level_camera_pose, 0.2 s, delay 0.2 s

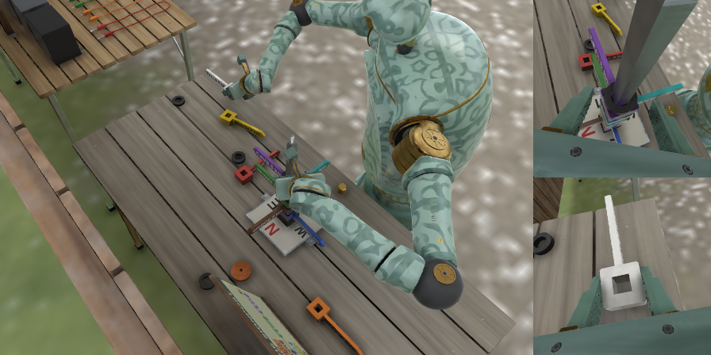R -134 1110 1187, -52 66 54, 73 0 69, 44. L 58 918 662, -12 67 73, 99 0 16, 68. Base. Camera 1871, -1 81 58, 100 1 0
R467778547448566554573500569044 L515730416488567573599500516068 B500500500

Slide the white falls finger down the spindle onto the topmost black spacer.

R463760533420548535545511589033 L518728394487569571596493525068
